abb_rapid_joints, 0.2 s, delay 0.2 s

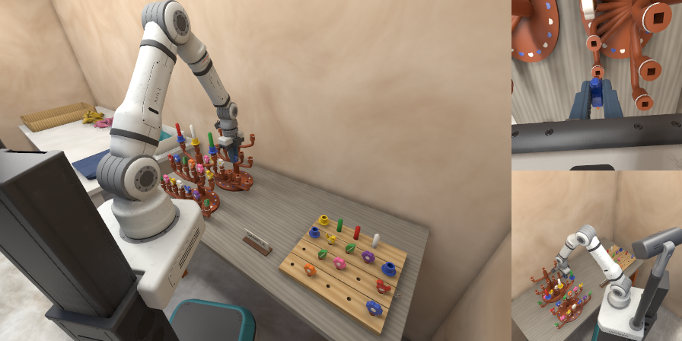R joints 15 33 116 0 30 -75, 517 -119 169, 0 0 -100, 87 -49 1, 14. Torso joints 594. Base. Camera -350 -426 667, 82 20 -53, 19 -98 -8
MoveAbsJ [14.6,33.1,116.3,-0.1,30.2,-75.2], vmax, fine, tool0;
g_MoveTo 14.0;
Set_torso [593.5];
Set_base [0.0,0.0,0.0];

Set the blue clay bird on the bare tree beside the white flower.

MoveAbsJ [9.5,35.3,113.8,-0.3,30.5,-71.7], vmax, fine, tool0;
g_MoveTo 0.0;
